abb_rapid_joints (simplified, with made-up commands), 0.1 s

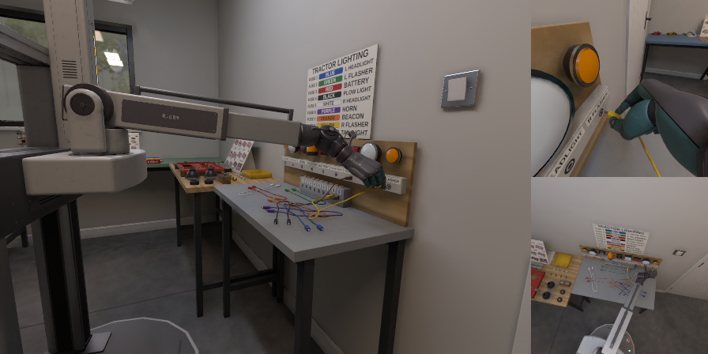R joints 3 84 204 -39 -45 107, 886 -121 911, 61 13 -78, 21 -98 0, 0, tips 19 40 121, 16 62 122, 7 32 70, -8 28 64, -17 31 56. Torso joints 634. Base. Camera 334 -853 1074, 23 96 -17, 97 -23 2
MoveAbsJ [3.4,83.6,204.2,-39.4,-44.8,106.7], v10, fine, tool0;
g_MoveTo 0.0;
Set_thumb [18.6,40.2,121.3];
Set_index [15.7,62.2,122.1];
Set_middle [6.6,32.3,69.8];
Set_ring [-7.7,28.3,63.7];
Set_little [-16.7,31.0,55.8];
Set_torso [633.6];
Set_base [0.0,0.0,0.0];

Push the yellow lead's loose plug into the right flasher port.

MoveAbsJ [4.0,83.5,200.7,-37.4,-42.8,103.4], v150, fine, tool0;
Set_thumb [18.5,50.9,116.9];
Set_index [17.5,50.1,119.0];
Set_middle [6.6,32.0,70.2];
Set_ring [-7.9,28.4,62.3];
Set_little [-16.0,31.0,56.4];
Set_base [0.1,0.1,0.0];
